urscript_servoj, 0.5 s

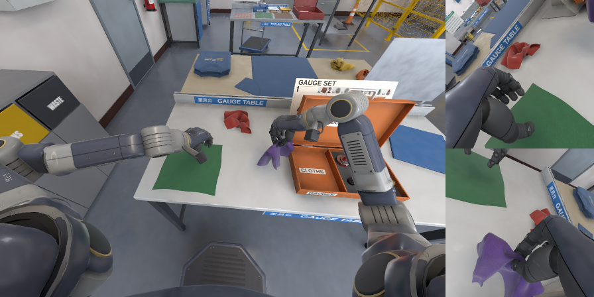R joints 45 55 -52 99 68 -92 -20, 491 -159 168, -1 0 -100, 58 82 0, 1, tips 12 36 124, 17 51 125, 5 52 126, -13 47 122, -27 49 109. L joints 55 82 -99 121 43 -55 54, 459 110 132, 13 -6 -99, -89 42 -15, 45, tips 15 -17 125, 21 -77 126, 4 -77 126, -13 -77 121, -28 -79 109. Torso joints 552. Base. Head 5 52. Camera 108 7 606, 61 5 -79, 9 -100 0
servoj([0.7824, 0.9589, -0.9057, 1.7258, 1.1870, -1.6032, -0.3569]) # right
rq_move(253) # right
set_thumb([0.012, 0.036, 0.124]) # right
set_index([0.017, 0.051, 0.125]) # right
set_middle([0.005, 0.052, 0.126]) # right
set_ring([-0.013, 0.047, 0.122]) # right
set_little([-0.027, 0.049, 0.109]) # right
servoj([0.9661, 1.4392, -1.7255, 2.1149, 0.7558, -0.9596, 0.9424]) # left
rq_move(135) # left
set_thumb([0.015, -0.017, 0.125]) # left
set_index([0.021, -0.077, 0.126]) # left
set_middle([0.004, -0.077, 0.126]) # left
set_ring([-0.013, -0.077, 0.121]) # left
set_little([-0.028, -0.079, 0.109]) # left
set_torso([0.552])
set_base([0.000, 0.000, 0.0000])
set_head([0.0878, 0.9081])

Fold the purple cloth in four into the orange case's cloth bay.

servoj([0.8425, 0.9340, -0.8959, 1.8035, 1.1638, -1.6315, -0.2977]) # right
rq_move(255) # right
set_thumb([0.018, 0.066, 0.111]) # right
set_index([0.020, 0.035, 0.118]) # right
set_middle([0.004, 0.042, 0.121]) # right
set_ring([-0.012, 0.047, 0.122]) # right
set_little([-0.027, 0.050, 0.110]) # right
servoj([0.9662, 1.4393, -1.7254, 2.1159, 0.7551, -0.9604, 0.9431]) # left
rq_move(134) # left
set_little([-0.028, -0.080, 0.109]) # left
set_base([0.000, 0.000, 0.0001])
